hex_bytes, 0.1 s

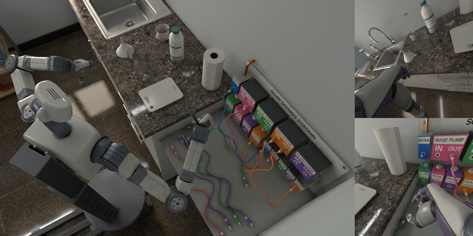R 61 1213 685, -41 78 48, 83 9 56, 16, tips 15 25 124, 15 69 126, 6 43 74, -10 40 66, -21 39 59. L -526 1104 903, 0 100 0, -46 0 -89, 96, tips 15 12 123, 21 -106 124, 4 -106 125, -13 -107 122, -28 -104 102. Base. Camera 1375, -4 87 50, 100 4 0

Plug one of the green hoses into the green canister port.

7E07ED85B7FB7E67ACD69800800800800800800800800800800800800800800800800800800800800800000800800800800800800800800800800800800800800800800800800
